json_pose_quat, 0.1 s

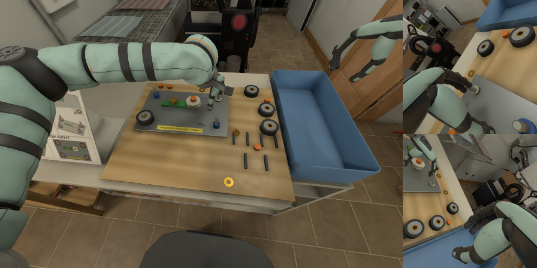R 527 -252 244, 0 0 -100, 87 50 0, 34, tips 12 16 105, 18 62 105, 3 62 105. L 575 22 99, -1 1 -100, -95 30 1, 71, tips 13 2 105, 18 -81 106, 3 -81 105. Base. Head 7 42. Camera 195 10 444, 56 10 -82, 12 -99 -3
{"right": {"position": [0.527, -0.252, 0.244], "rotation": [0.000, -0.501, -0.865, 0.000], "gripper": 0.034, "thumb": [0.012, 0.016, 0.105], "index": [0.018, 0.062, 0.105], "middle": [0.003, 0.062, 0.105]}, "left": {"position": [0.575, 0.022, 0.099], "rotation": [0.003, 0.590, -0.807, -0.005], "gripper": 0.071, "thumb": [0.013, 0.002, 0.105], "index": [0.018, -0.081, 0.106], "middle": [0.003, -0.081, 0.105]}, "base": [0.000, 0.000, 0.000], "head": [0.127, 0.730]}

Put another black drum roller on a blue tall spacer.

{"right": {"rotation": [0.001, -0.501, -0.865, -0.001], "thumb": [0.012, 0.016, 0.104], "index": [0.018, 0.061, 0.105], "middle": [0.004, 0.062, 0.105]}, "left": {"position": [0.587, -0.031, 0.090], "rotation": [0.000, 0.532, -0.847, 0.000], "thumb": [0.012, 0.003, 0.105], "middle": [0.003, -0.082, 0.106]}}
